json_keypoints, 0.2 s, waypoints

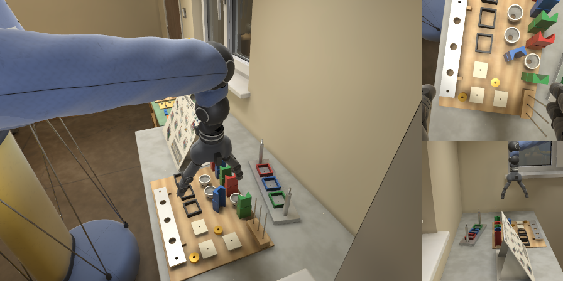R 620 -518 993, 1 19 -98, 100 7 2, 152, tips 0 -92 177, 15 90 178, -15 90 178. Base. Camera 462 -1011 1471, 27 79 -54, 94 -34 -4
{"arm": {"points": [619.3, -540.9, 1111.2, 534.3, -524.3, 991.5, 706.2, -512.5, 995.1], "thumb": [0.0, -91.8, 176.7], "index": [15.2, 90.2, 178.2], "middle": [-15.2, 90.2, 178.2]}, "base": [0.0, 0.0, 0.000]}

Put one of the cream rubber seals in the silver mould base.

{"arm": {"points": [643.8, -554.1, 1122.8, 557.1, -545.7, 1003.4, 729.3, -540.0, 1003.2], "index": [15.2, 90.1, 178.2], "middle": [-15.2, 90.1, 178.2]}, "base": [0.0, 0.3, 0.000]}
